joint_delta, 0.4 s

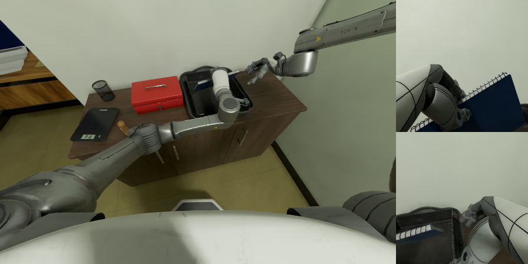R joints 108 67 -131 89 -139 -2 -51, 737 -275 160, 20 61 -76, 97 -21 9, 76, tips 11 4 134, 25 97 136, 7 97 136, -12 98 132. L joints 53 5 -67 81 -44 -86 94, 708 -115 173, 84 5 -53, -52 -17 -84, 8, tips 16 -36 133, 22 -61 135, 6 -60 134, -12 -59 131. Torso joints 596. Camera 128 -4 553, 57 -1 -82, -2 -100 0

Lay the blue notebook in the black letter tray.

R500500500500500500500499t500501500i500500500m500500500r500499500 L481532454492450552536492t496470487i500521490m500508496r500505498
